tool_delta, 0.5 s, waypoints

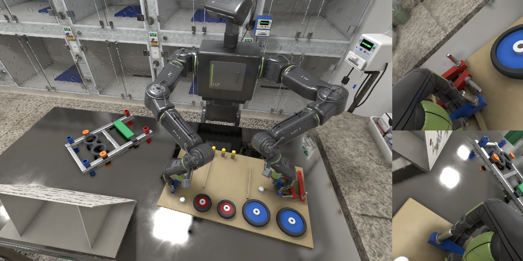R -81 702 433, 0 100 0, -95 1 30, 11, tips 15 29 124, 24 54 126, 6 55 125, -10 41 66, -22 39 60. L 334 696 425, 0 100 0, -97 0 26, 8, tips 15 -36 124, 23 -59 125, 6 -59 125, -10 -40 64, -21 -39 57. Base. Camera 725, 1 69 73, 100 -1 0

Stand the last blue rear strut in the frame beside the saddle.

R499498461504504496489t503530489i496486494m499486493r500500495l502500495 L502502461496504504492t503472488i498513495m499515493r500500495l500499496 B500500500
